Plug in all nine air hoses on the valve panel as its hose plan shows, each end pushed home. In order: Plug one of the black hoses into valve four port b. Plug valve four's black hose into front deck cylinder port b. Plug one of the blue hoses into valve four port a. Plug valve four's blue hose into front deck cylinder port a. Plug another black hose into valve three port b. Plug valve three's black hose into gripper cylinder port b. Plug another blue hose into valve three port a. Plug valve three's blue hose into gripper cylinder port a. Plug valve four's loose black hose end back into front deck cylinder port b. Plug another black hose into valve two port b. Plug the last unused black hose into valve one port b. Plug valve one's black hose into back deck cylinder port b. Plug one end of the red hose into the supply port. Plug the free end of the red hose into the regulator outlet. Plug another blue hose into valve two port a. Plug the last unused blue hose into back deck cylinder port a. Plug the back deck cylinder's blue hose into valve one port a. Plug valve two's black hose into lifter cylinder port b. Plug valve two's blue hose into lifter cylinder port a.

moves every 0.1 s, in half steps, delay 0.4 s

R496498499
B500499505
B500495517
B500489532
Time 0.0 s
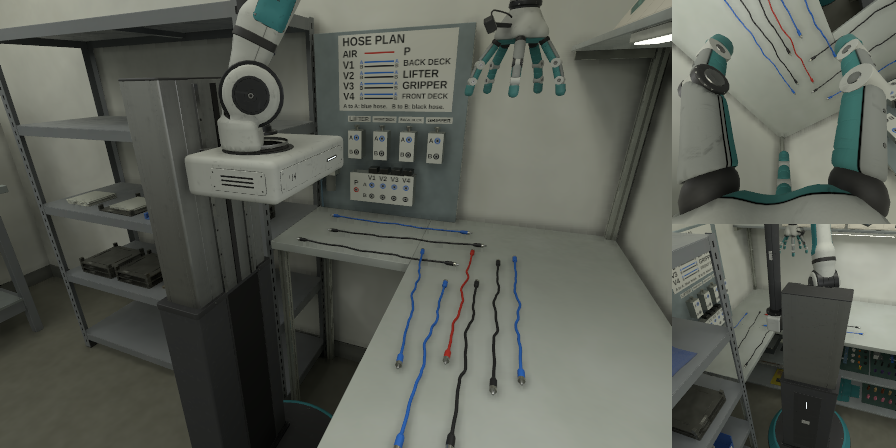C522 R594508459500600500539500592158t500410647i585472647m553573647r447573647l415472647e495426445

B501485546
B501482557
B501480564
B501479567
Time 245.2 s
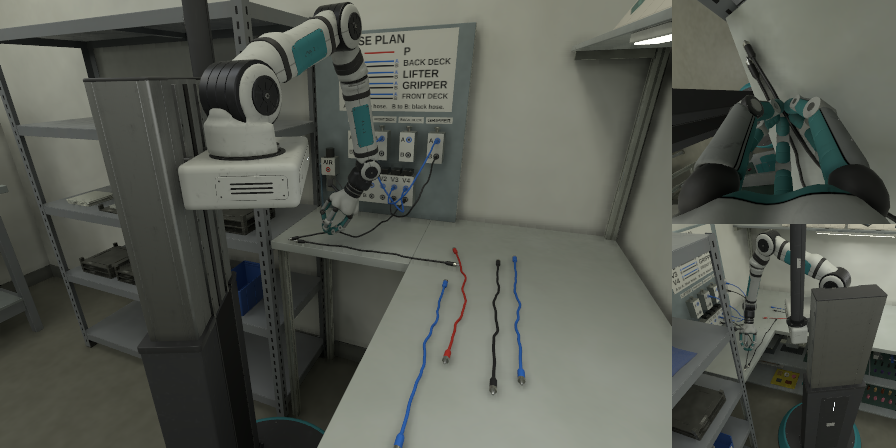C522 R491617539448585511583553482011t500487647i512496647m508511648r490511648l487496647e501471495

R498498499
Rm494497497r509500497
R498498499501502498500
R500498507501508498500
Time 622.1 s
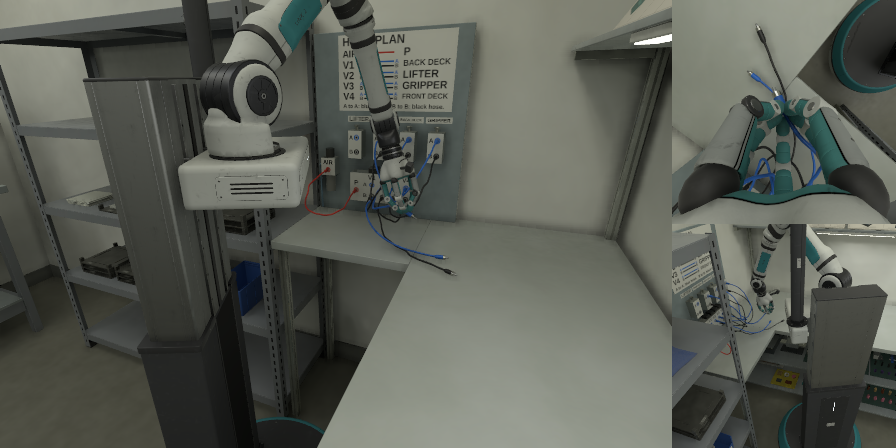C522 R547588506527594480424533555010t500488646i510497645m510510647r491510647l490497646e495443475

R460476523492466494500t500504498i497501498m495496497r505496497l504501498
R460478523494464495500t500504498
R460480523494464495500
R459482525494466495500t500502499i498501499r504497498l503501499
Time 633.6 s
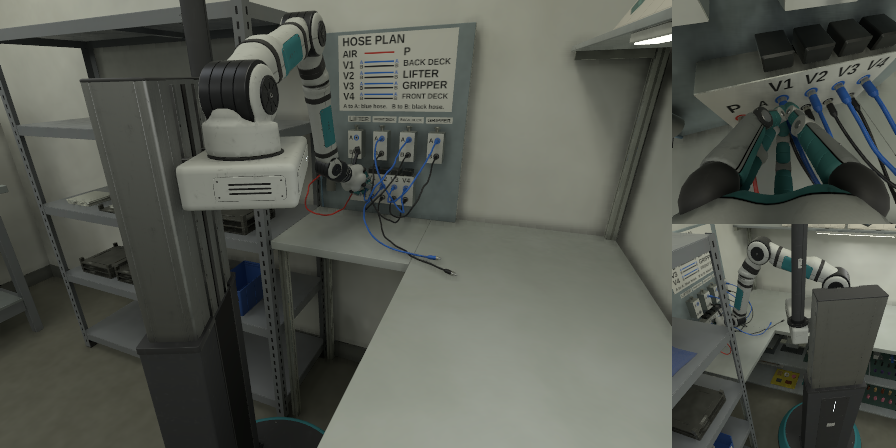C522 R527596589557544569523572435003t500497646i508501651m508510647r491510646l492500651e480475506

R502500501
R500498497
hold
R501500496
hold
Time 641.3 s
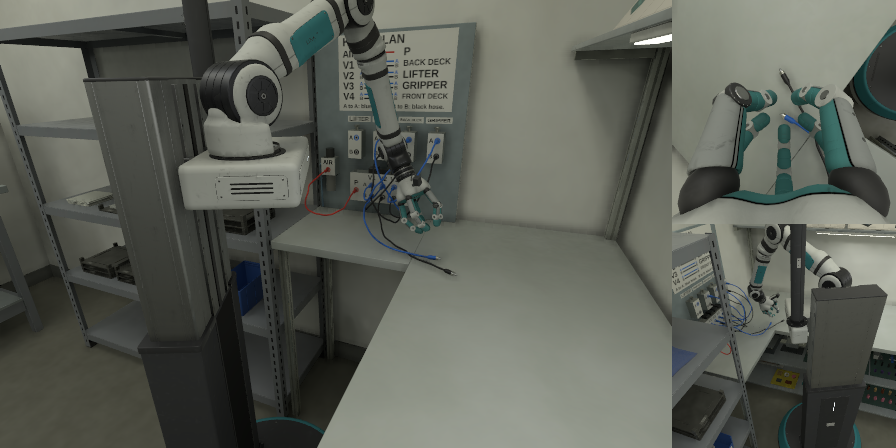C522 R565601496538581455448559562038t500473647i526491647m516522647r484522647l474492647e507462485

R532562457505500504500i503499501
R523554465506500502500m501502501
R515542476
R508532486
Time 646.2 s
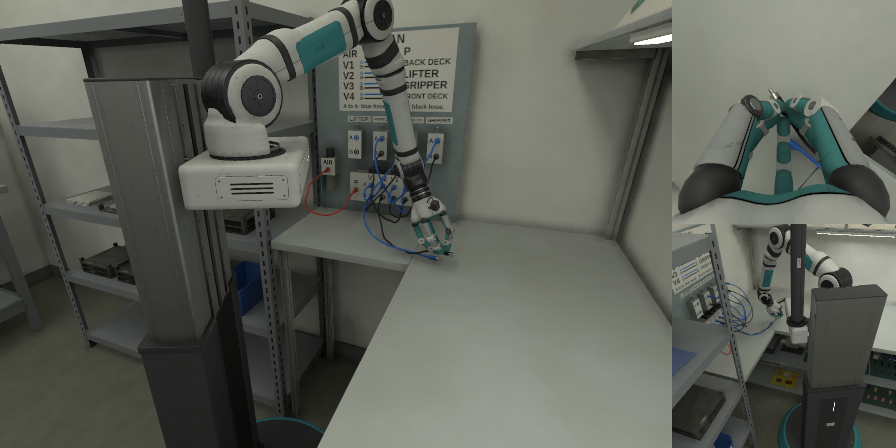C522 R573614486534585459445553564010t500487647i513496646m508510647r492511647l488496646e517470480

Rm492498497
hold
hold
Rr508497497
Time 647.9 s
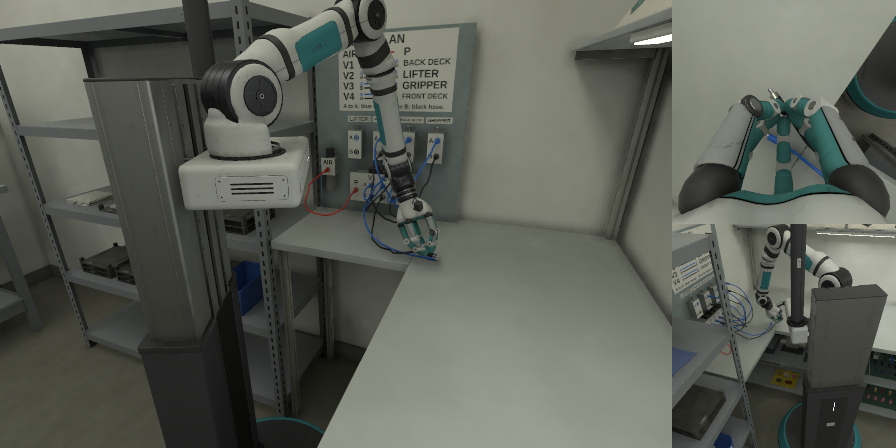C522 R560615486529585456447553566010t500487647i513496646m508510647r492510647l488496647e513469485

R407498538497504500500
R411496543498504499500m490499495
R411494549501502498500
R415490554502502497500
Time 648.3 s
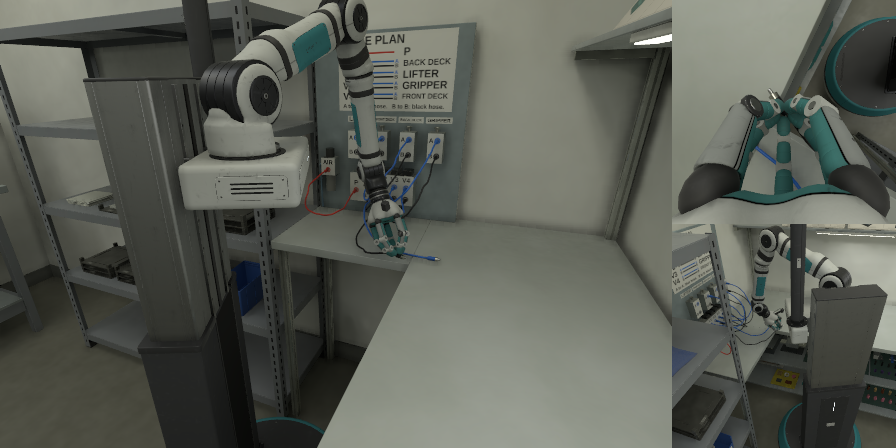C522 R535617491525583449450556566010t500487647i513496646m508510647r492510647l488496647e499469495

R418490556505502496500
R419490559508504496500m489499496r510497495
R423488560508504496500
R436490549507504498500m488498496
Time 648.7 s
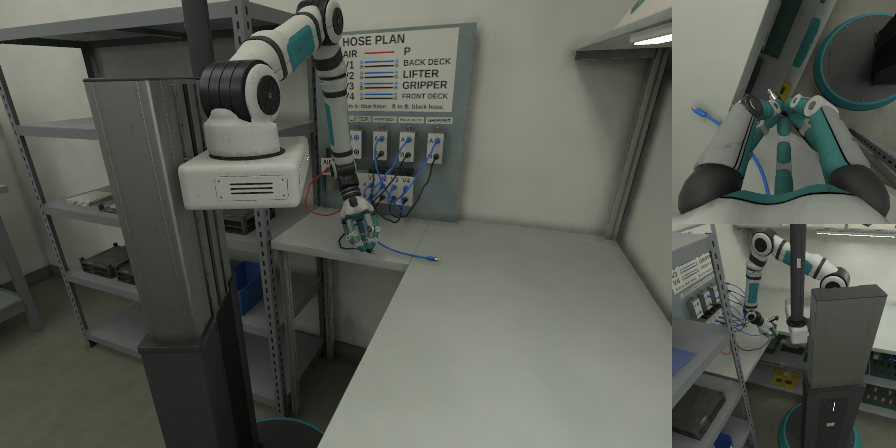C522 R517617499525582449452557567010t500487647i513496646m508511646r492511647l488496647e488469501

R450492537506504499500
R465494527504504501500
R478496516504502501500r511497495
R488498509
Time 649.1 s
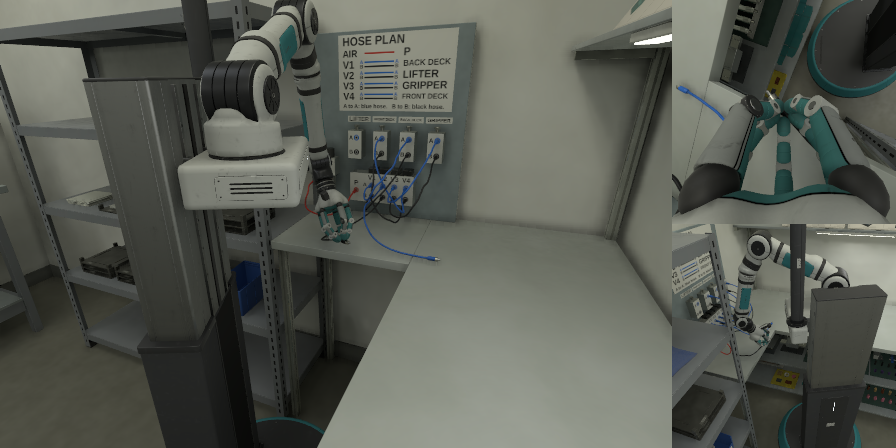C522 R497614514528583452455555570010t500487647i513496646m508511646r492511647l488496647e471468505

R495498504r512497495
hold
hold
Rm488499496
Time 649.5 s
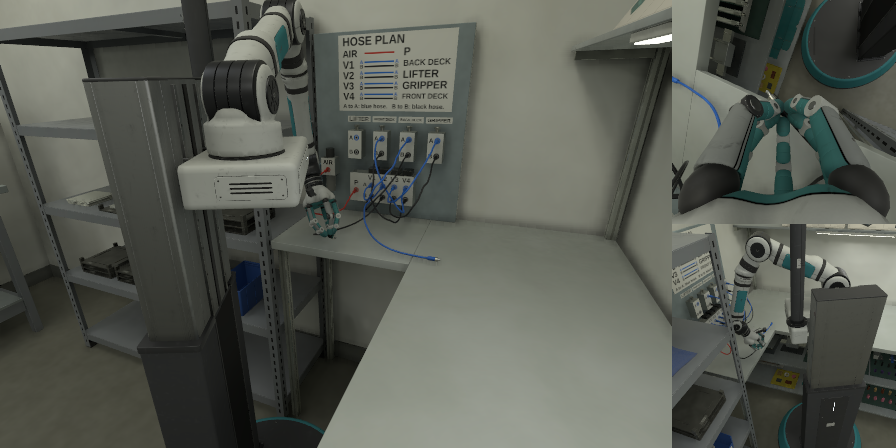C522 R490614519527585454457553573010t500487647i513496646m508510647r491510647l488496647e468467506

Rr513497495
hold
R502498497
hold
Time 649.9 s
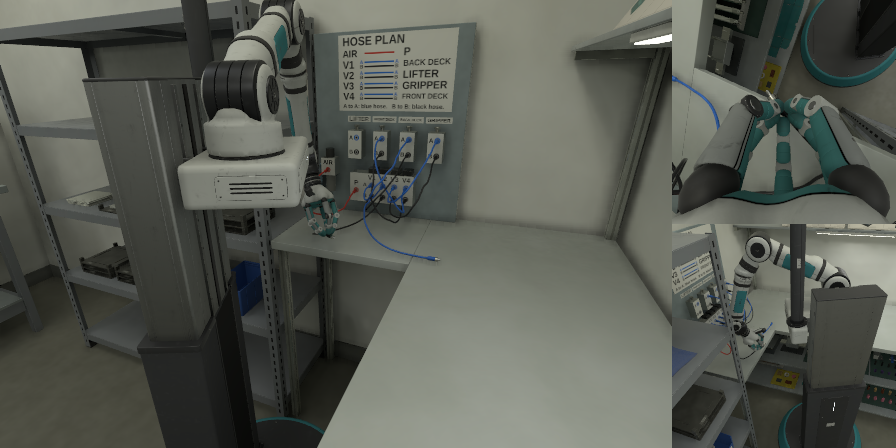C522 R490614520527585454457553573010t500487647i513496646m508510647r491510647l488496647e467467506

Rr513497494
Rr514497494
Rm488498495
hold
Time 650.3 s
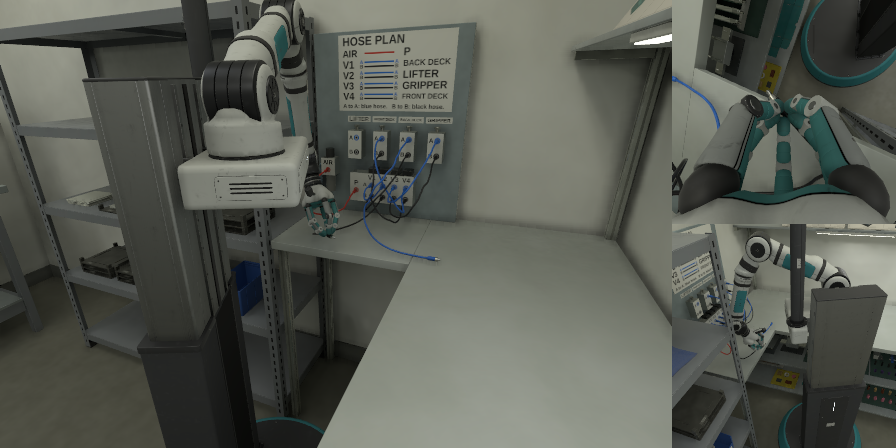C522 R490614519527585454457553573010t500487647i513496646m508511647r491511647l488496647e468467506

Rr514496493
hold
hold
hold
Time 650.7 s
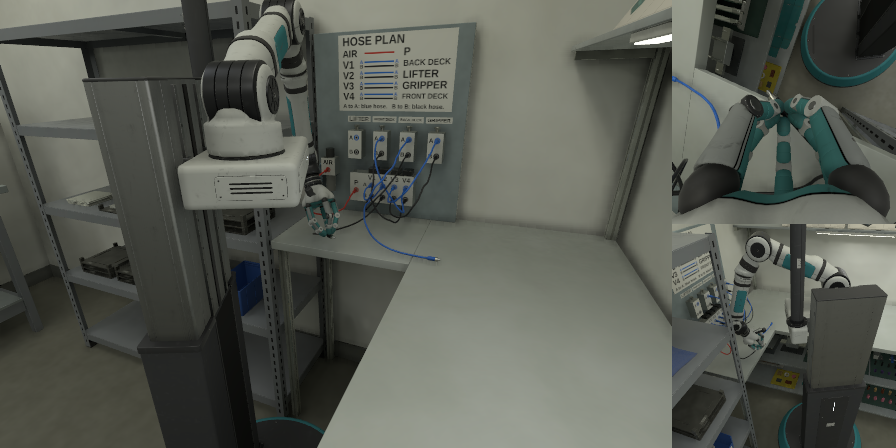C522 R490614519527585454457553573010t500487647i513496646m508510647r491511647l488496647e468467506

Rm487498494r515496493
hold
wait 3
R499492504500494503500r515496492
R500484510500486503500
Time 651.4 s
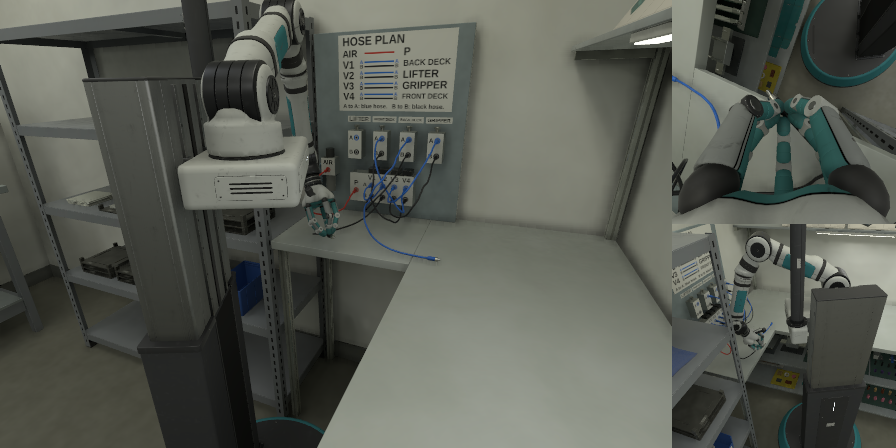C522 R490614519527585454457553573010t500487647i513496646m508510647r492511647l488496647e468467506

R501476516501478506500
R503472520500472507500r516497492
R503466522500468507500
R502464524500466507500
R501464526500464507500
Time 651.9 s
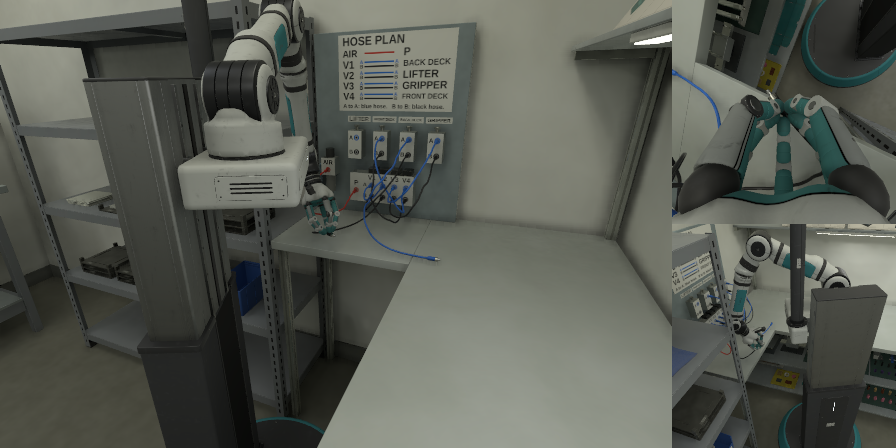C522 R490611521529585456451552570010t500487647i513496646m508510646r492510647l488496647e467465505

R503464527500464507500m486498494
R503462527500464507500
R504462525498464506500
R502462524499464504500
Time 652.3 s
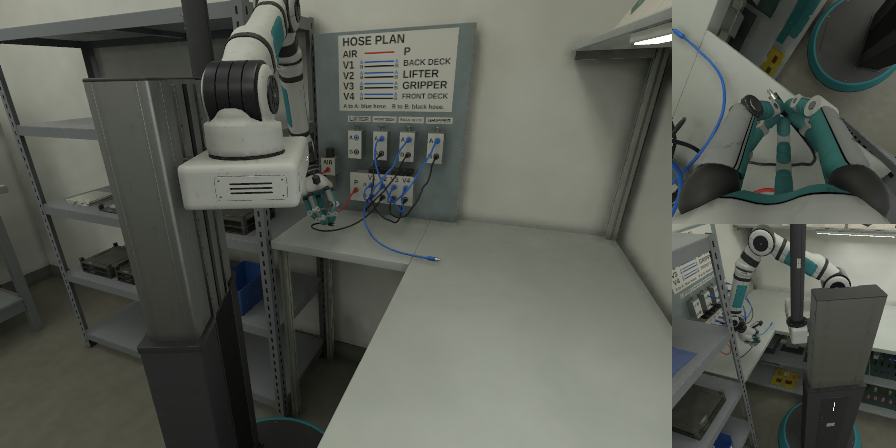C522 R491604527533587464432549555010t500487647i513496646m508511647r492510646l488496647e464459501

R503462527499464504500m485498495r517497493
R503464527498464503500
R504464528498464503500
R504464528496464502500r517496492
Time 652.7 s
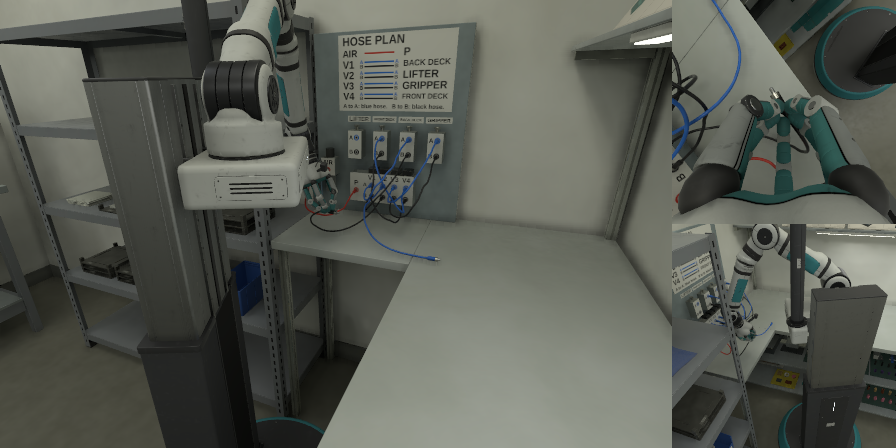C522 R491596534538589473417545533010t500487647i513496646m508511646r492510646l488496647e463452497

R506464529497464500500m485497494
R506464529497464500500
R506464529497464500500m485497493
R507464530497464498500r518496491
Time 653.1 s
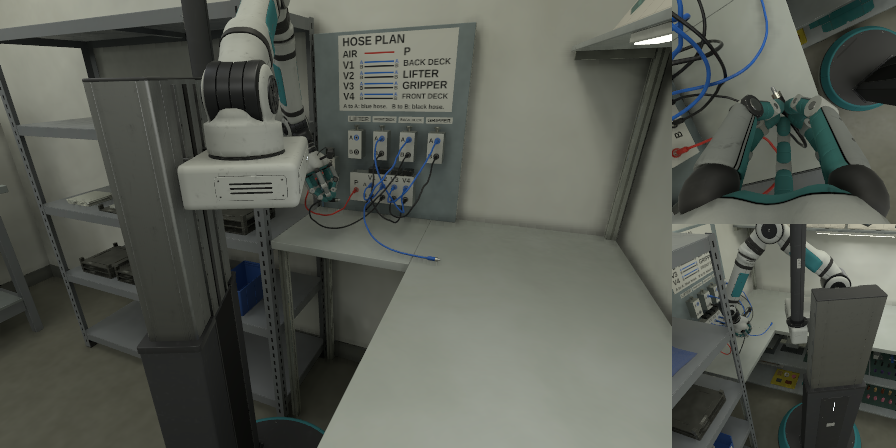C522 R492588541542589483410543507010t500487647i513496646m508511647r492511647l488496647e461448493

R509464532497464498500
R509466532495464496500
R509466532495466496500
R508466533495466496500m485496493
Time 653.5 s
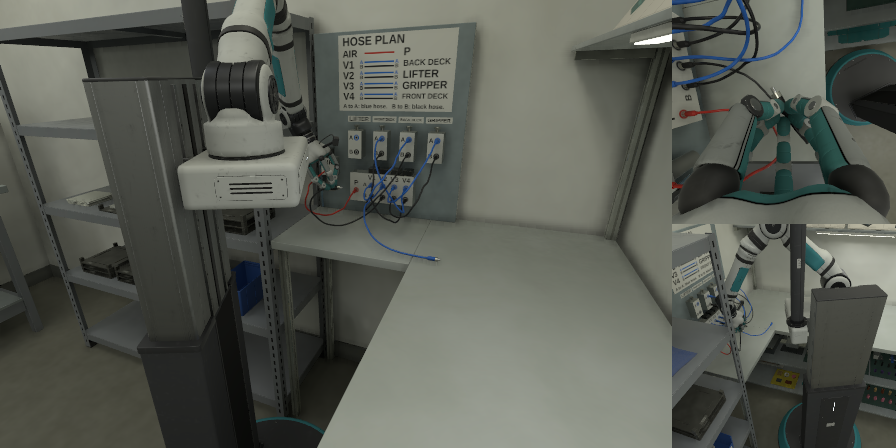C522 R493581548545589492412543481010t500487647i513496646m508511647r492510647l488496647e461444489

R511466533494464495500
R512466534495464494500
R511466536495466494500m485496492r517497492
R511468536493466492500
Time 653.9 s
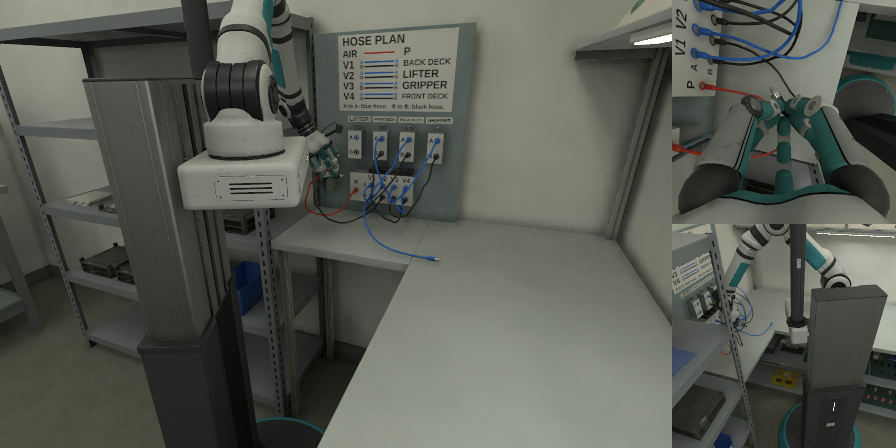C522 R495574555548588501420544459010t500487647i513496646m508511647r492510647l488496647e461442487

R513470537493466490500
R516470539493466490500
R517472540493466490500m484495492
R521476546494466488500
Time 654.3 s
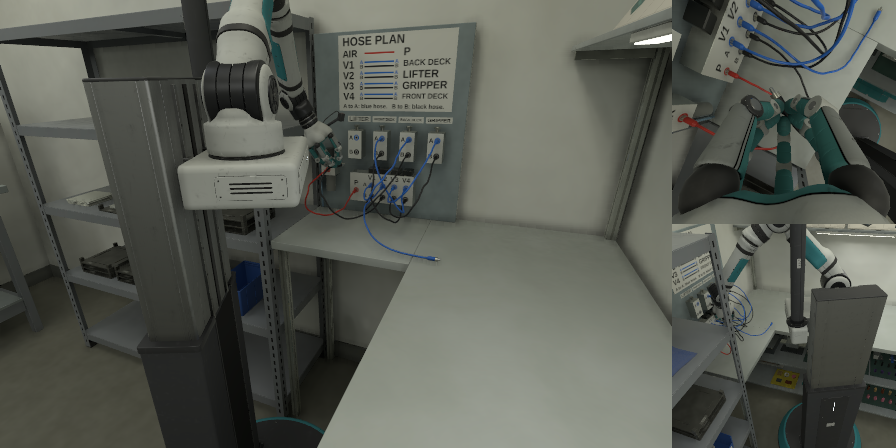C522 R497566565550586511439544434010t500487647i513496646m508511647r493510646l488496647e461440485

R526484549494468488500
R535504553497480490500
R542524551503494492500m484494491
R536528539
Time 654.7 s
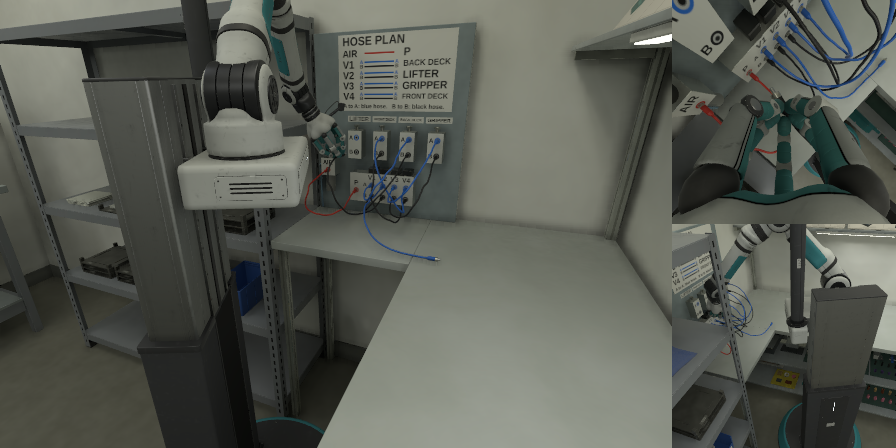C522 R501560575553582520463544418010t500487647i513496646m508511647r493510646l488496647e462440486

R524520528504502498500r516498493
R515510516m483494491
R508502509
R504500505m483493491
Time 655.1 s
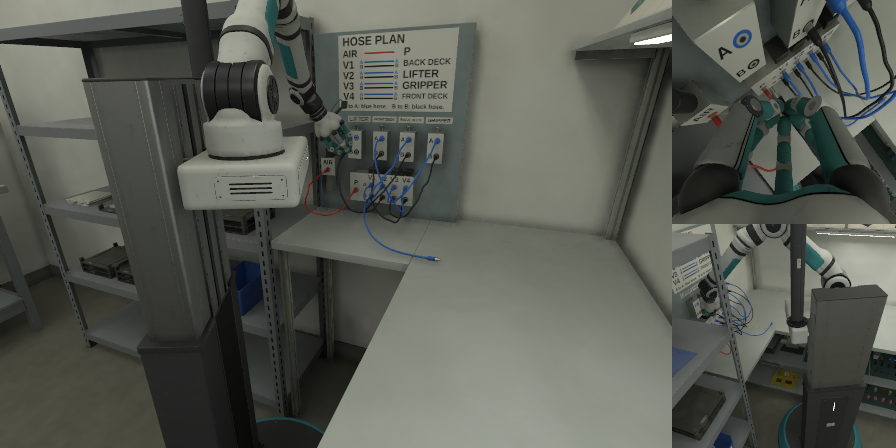C522 R509562587556579525476545414010t500487647i513496646m508511647r493510646l488496647e465448493

hold
R500498500
Rr516499493
Rm483493490
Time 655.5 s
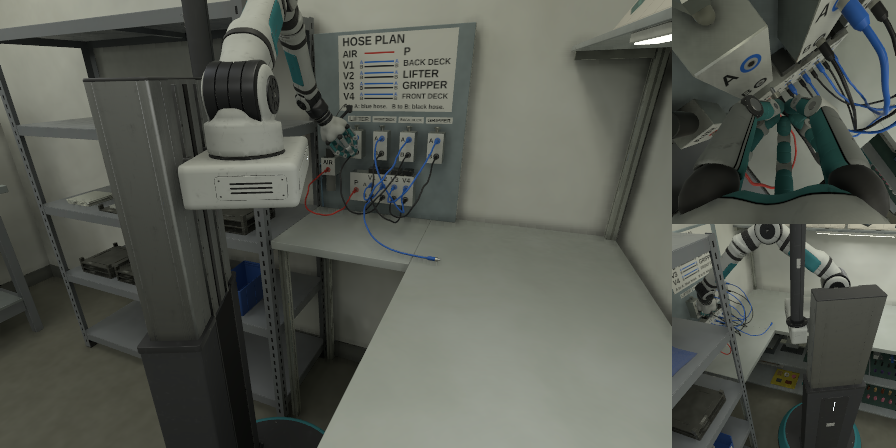C522 R512564591557578526475546415010t500487647i513496646m508511647r493510646l488496647e466451495

hold
Rm483492490r516499494
R500498500502492501500
R502498501500486503500
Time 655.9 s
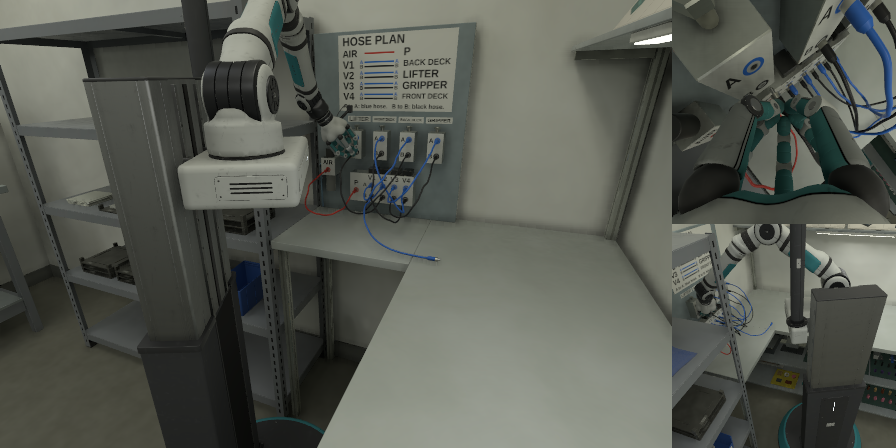C522 R512565591557578526475546415010t500487647i513496646m508511647r493510646l488496647e466451496

R503500500499484502500
R502502501499484502500
R500500503500490500500r516500494
R502498504500496500500m482492489
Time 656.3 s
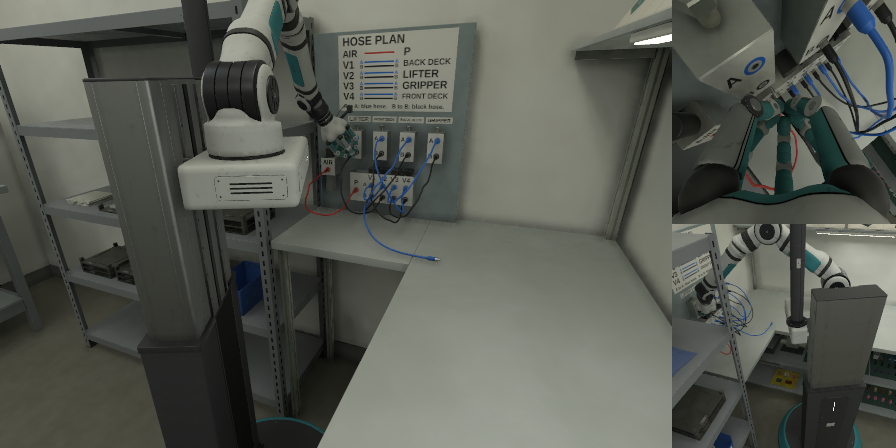C522 R512565592555578528478546414010t500487647i513496646m508511647r493510646l488496647e467450495

R502498504m482491489
R503498502
Rr515500494
R502498501503500500500
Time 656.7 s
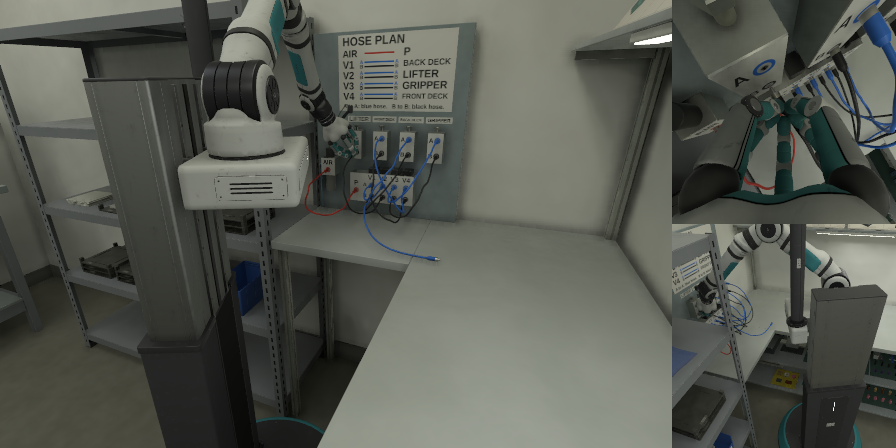C522 R512565593552579533486546412010t500487647i513496646m508511647r493510646l488496647e467450494

R501498498511496496500
R501498496520490490500
R499496494526488489500m482490488
R498496496524490491500
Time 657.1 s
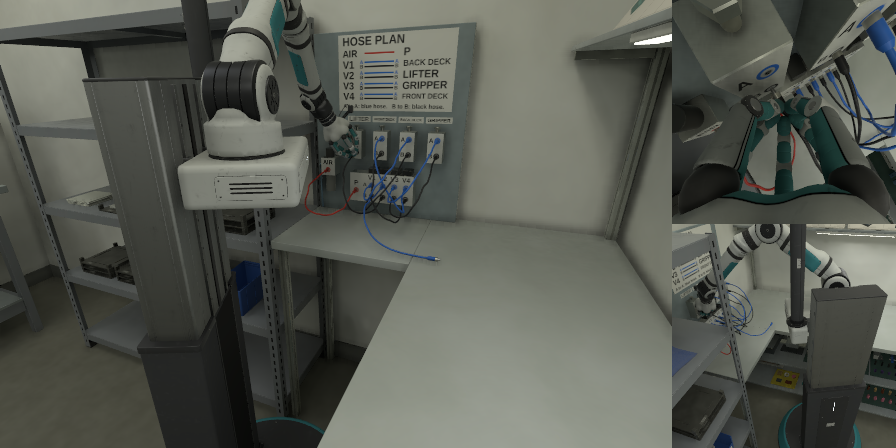C522 R513565594552579533486546412010t500487647i513496646m508511647r493510646l488496647e468450495

R497498498522490491500m482489488
R498500496523488490500
R500498497526488489500
R500498497527488487500
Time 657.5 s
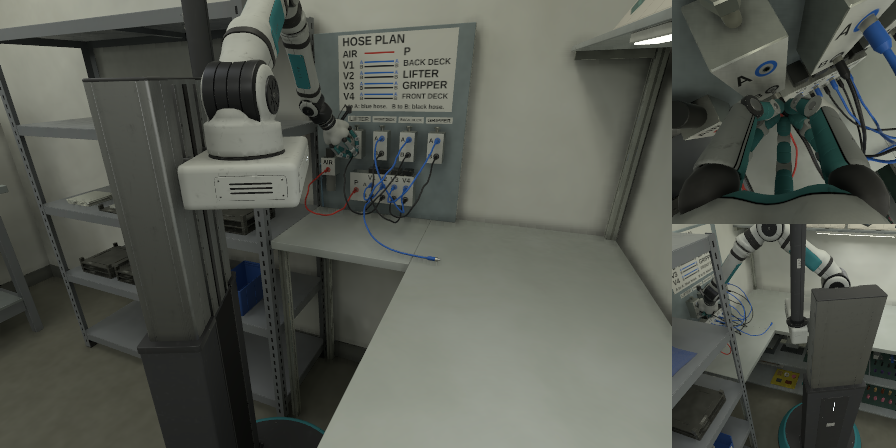C522 R513565593554570547495558419010t500487647i513496646m508512647r492510646l488496647e467448493

R498498499530486487500m482488487
R499498502532486487500r516500494
R502498501532486487500
R500498503528486489500
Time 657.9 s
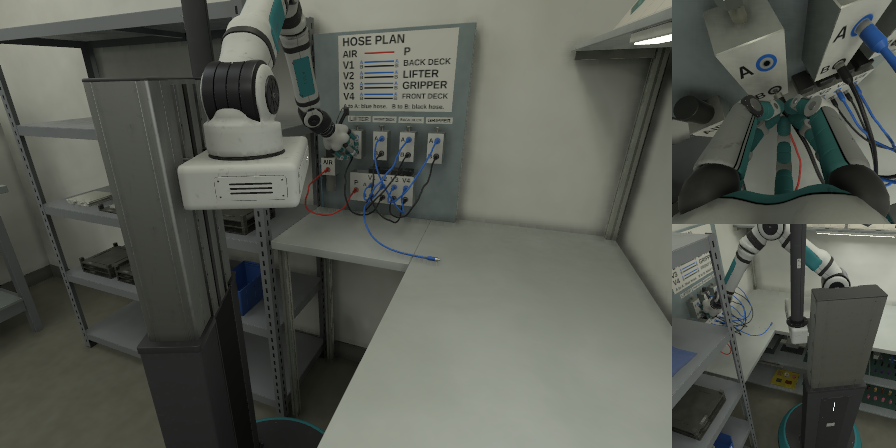C522 R513565593554557562506571430010t500487647i513496646m507512647r492511646l488496647e468448493

R502496504518492493500m484489488
Rr516499494
R504494505504498498500m484489489r517499494
hold
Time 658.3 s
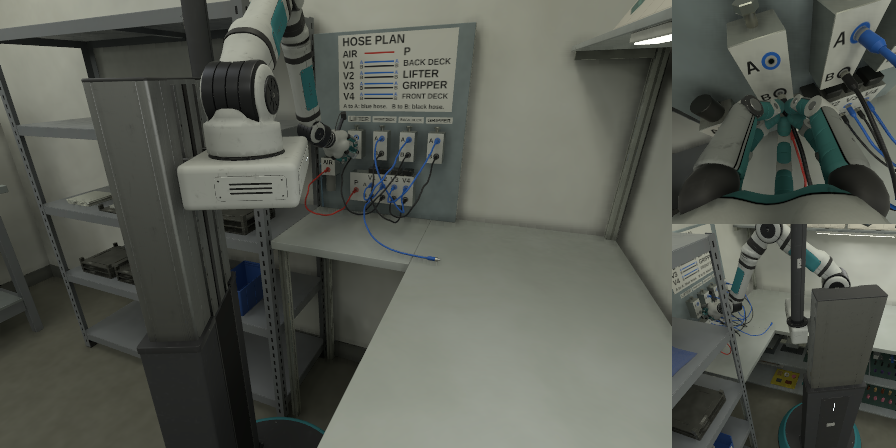C522 R512565592552539576517582446010t500487647i513496646m507511646r492511647l488496647e470451495

Rm485489489
hold
Rm485490489r517499494
hold
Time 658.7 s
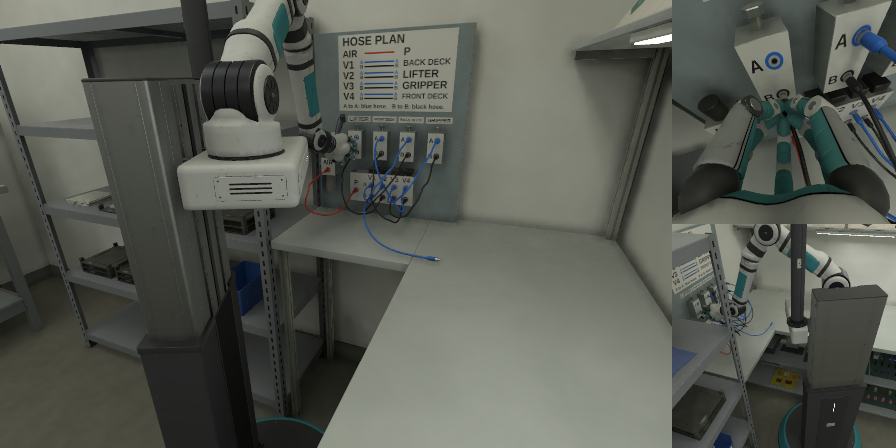C522 R511565592549533581521585452009t500487647i513496646m506510646r492511647l488496647e471453496

Rm485490490
R505494506r517499494
R507492510
R510490513
R511490516m485490490
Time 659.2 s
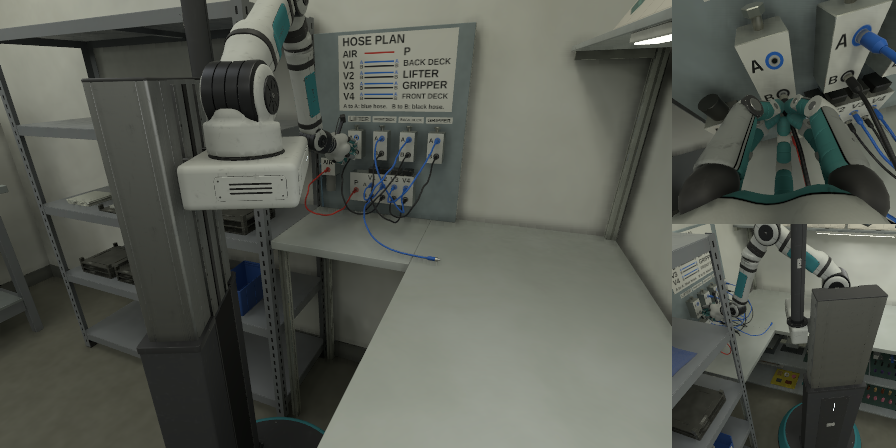C522 R512565592549533581521585452009t500487647i513496646m507510646r492511647l488496647e471453496

R511490516m486490490r518499493
R511490516
hold
Rm486491491
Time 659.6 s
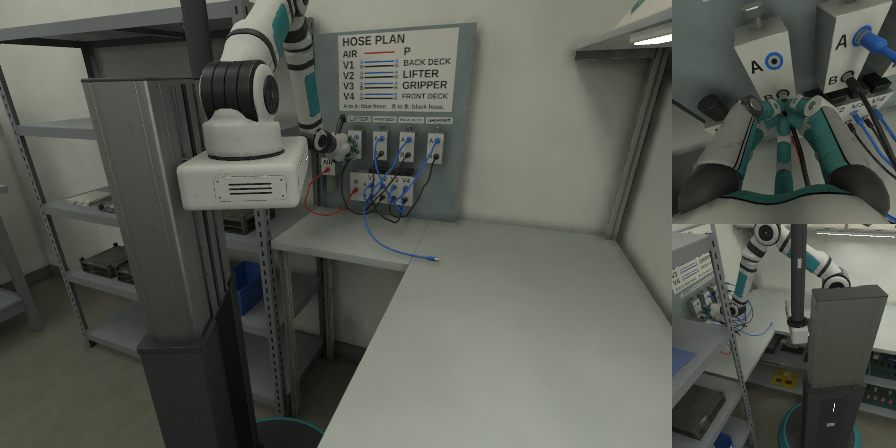C522 R512564593549533580521585452009t500487647i513496646m507510646r492511647l488496647e471453496

hold
hold
Rr517499493
hold
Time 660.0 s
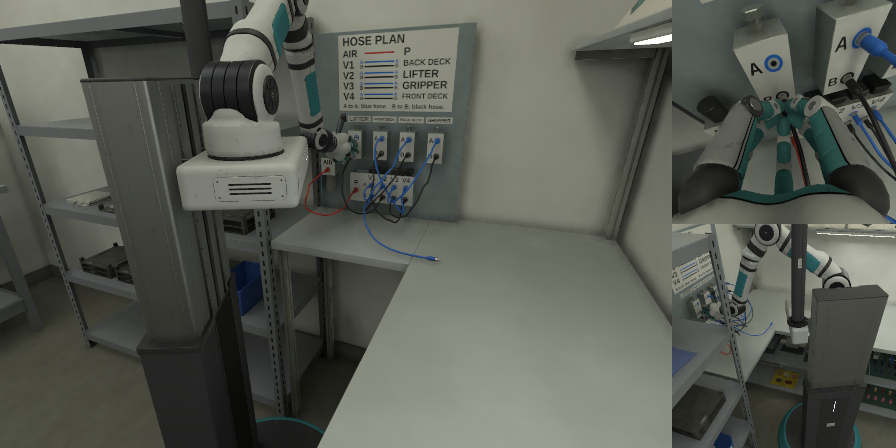C522 R512564593549533580521585452009t500487647i513496646m507510646r492511647l488496647e472453496

hold
R508492513
R508492516
R511492518
R512492521
R512492524
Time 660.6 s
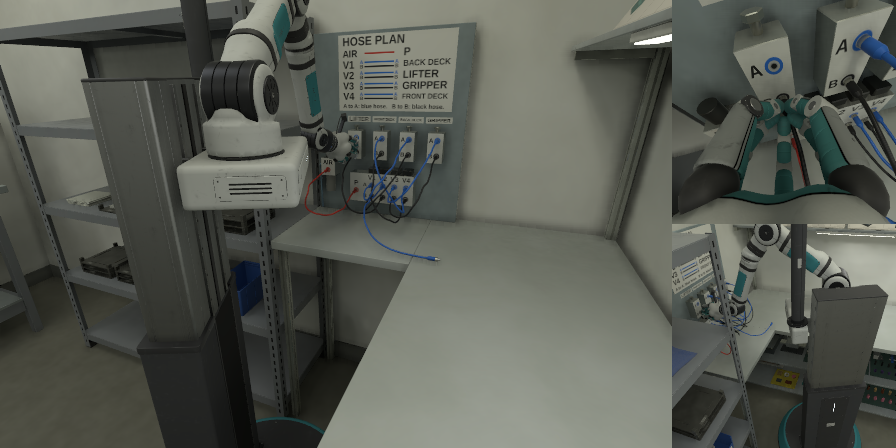C522 R513564594549533580521585452009t500487647i513496646m507510646r493510647l488496647e472454496

hold
Rm486492492
hold
hold
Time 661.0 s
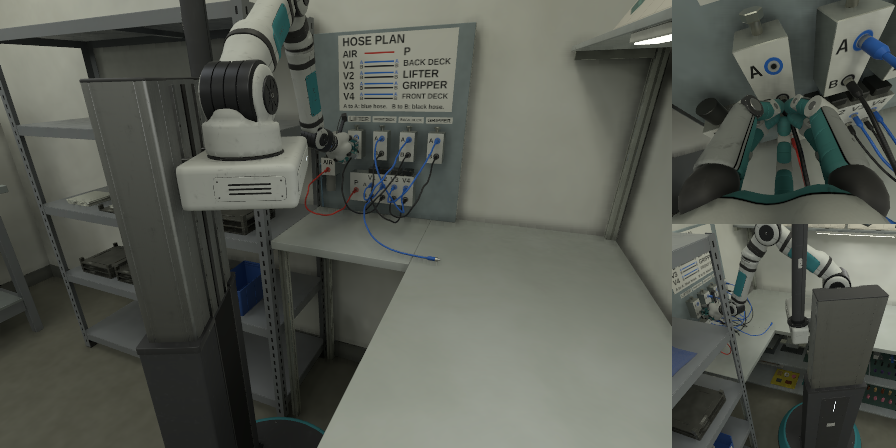C522 R513564594550534580521585451009t500487647i513496646m507510646r493510646l488496647e472454497

R509492514
R504494508
R502498501
R499498494r516499494
R498498493
R499496494
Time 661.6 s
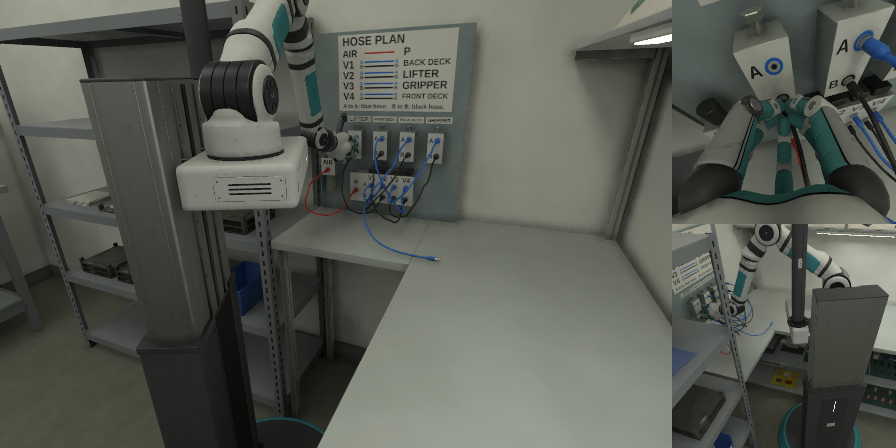C522 R513564594550533580521585452009t500487647i513496646m508510646r493511646l488496647e472454497

hold
hold
R501498496r516500494
Rm487494493
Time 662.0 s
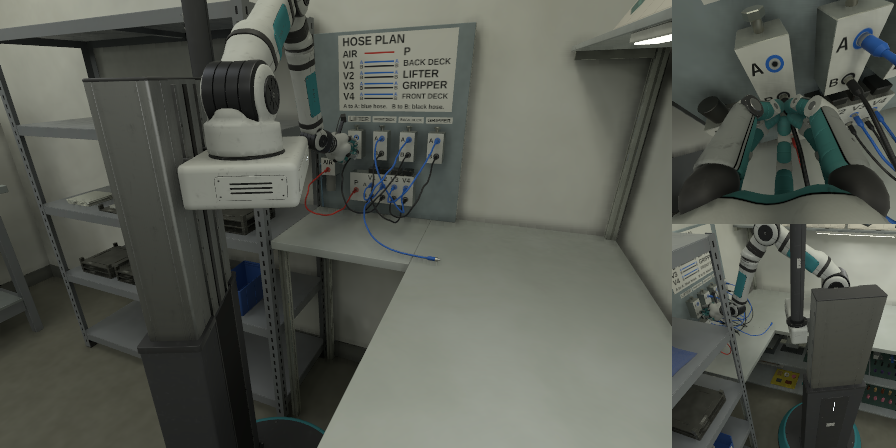C522 R512564593549532581522585453008t500487647i513496646m507509646r493510646l488496647e471453497

hold
hold
hold
R500496500t500497500i502499500m488497493r514503494l498500500
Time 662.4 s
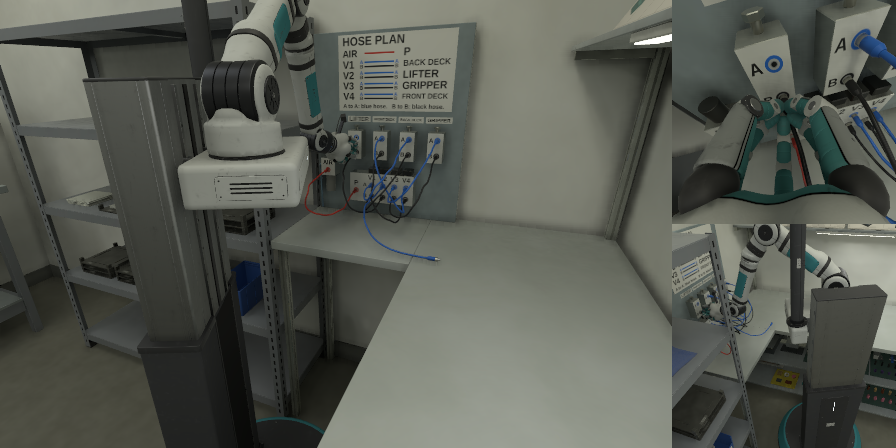C522 R512564593549532581522586453008t500487647i513496646m507509646r493510647l488496647e472453496

R499494502t500494500i505498500m491500494r512506495l494498500
R499494502t500491500i508497500m494504494r509510495l491497500
R499492502t500489500i511497500m497508495r506514495l489497500
R499492502t500489500i512496500m500511496r502517496l489496500
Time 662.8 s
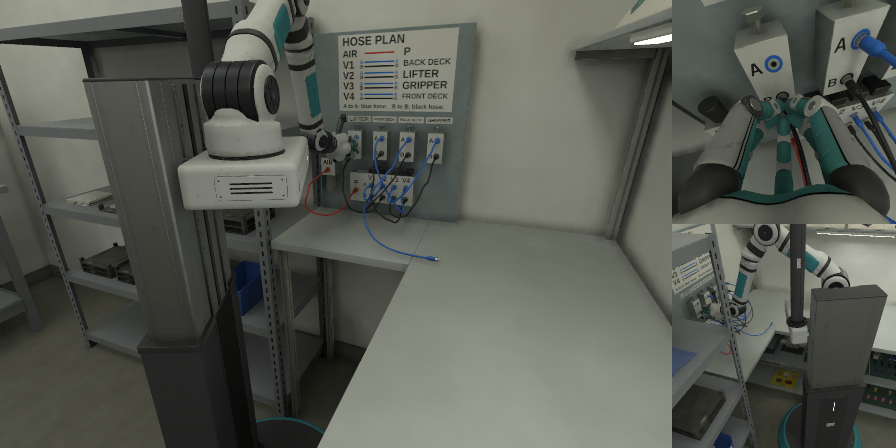C522 R512564593549532581522586453008t500487647i513496646m507509646r493510647l488496647e472453496

R498492499t500491500i510497500m503511497r499517497l491497500
R496494495m504510499r498514499
R496494495m505508501r496510500
R497494498m505505503r495506502
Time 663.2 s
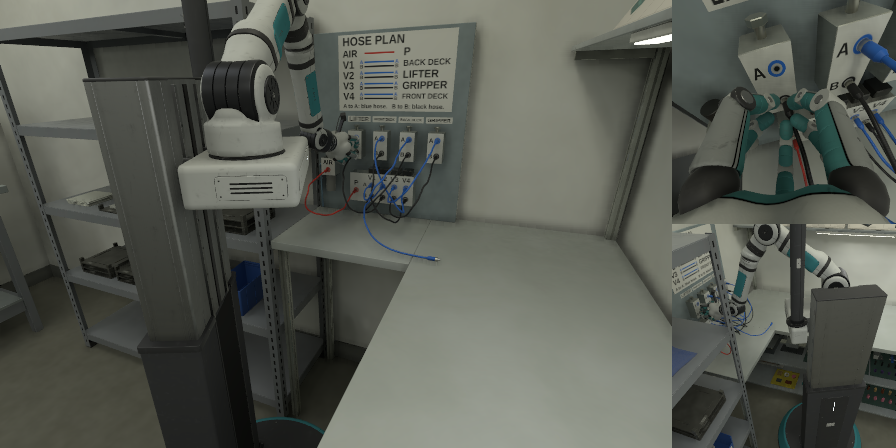C522 R512563594549531581522586453025t500477647i521493646m508517643r492518644l479493646e471453496

R497494500m505499504r496502503
Rm504497504r495494504
Rr496492503
Rm501498501r497492501
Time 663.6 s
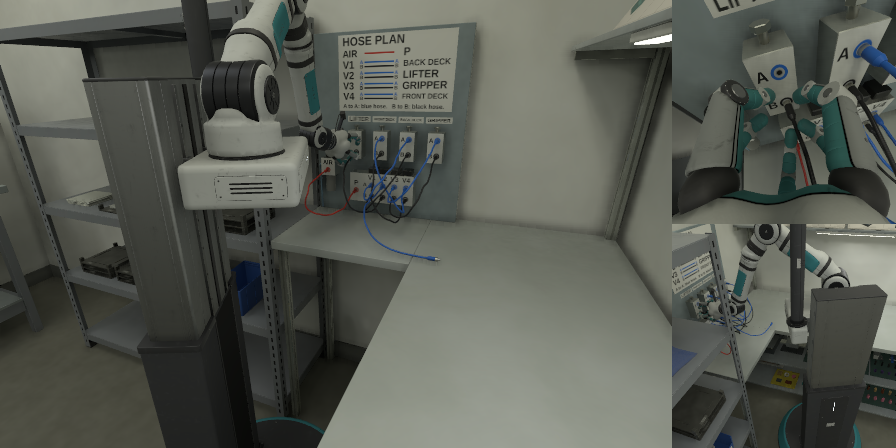C522 R512562594549531581522586453047t500470647i529491646m513528642r489532642l472491646e471452496

Rr499495500
R496494495
R488484486
R479472472499498502500
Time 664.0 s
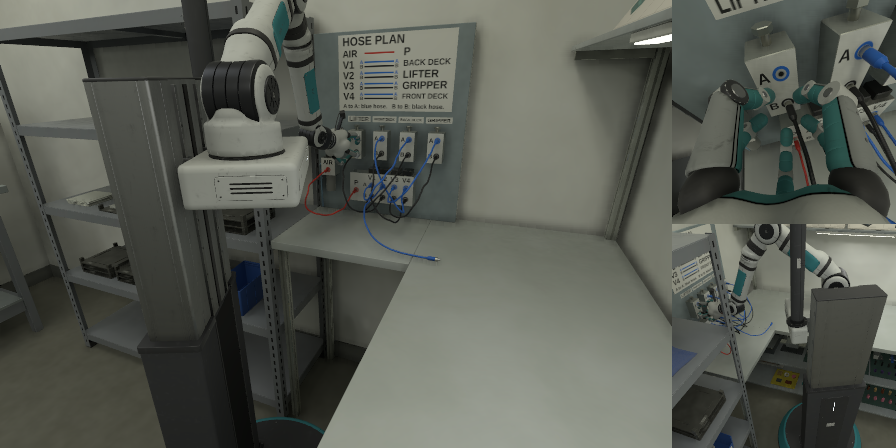C522 R511561594549532581522586453046t500470647i529491646m518526646r483527646l471491646e471452495

R474466451498502503500
R475468429495508506500
R484482411493516512500
R495496399492522517500
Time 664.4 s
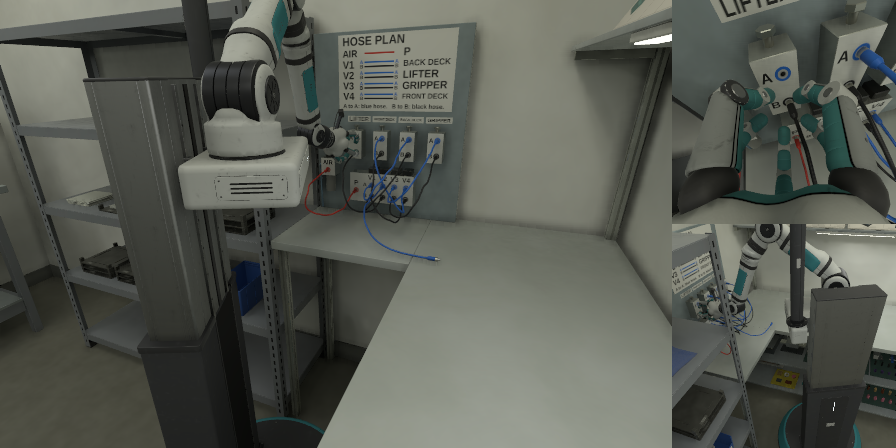C522 R509558592549532581522586453045t500470647i529491646m518525646r482525646l471491646e469448493

R503504395493528520500
R508510396493530520500
R511514398492532517500
R513516402492534517500
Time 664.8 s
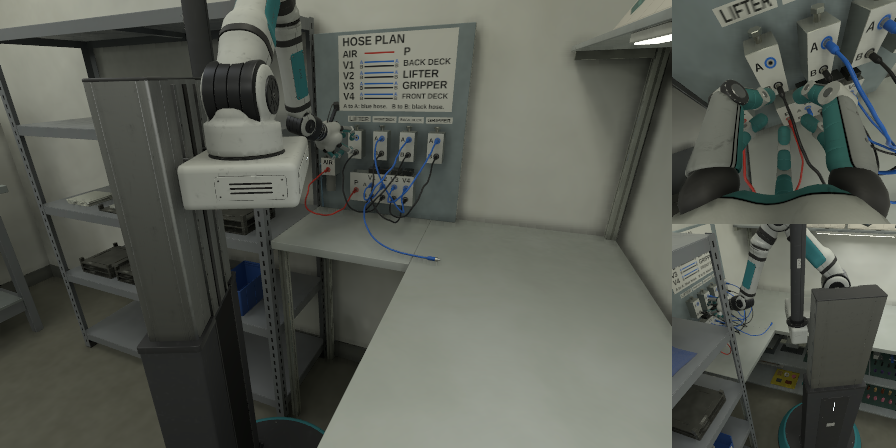C522 R506555576553539576512585448045t500470647i529491646m518525646r482524646l471491646e466440485

R516520412494534518500
R521522421495534516500
R525526429496534515500
R528528436498534513500
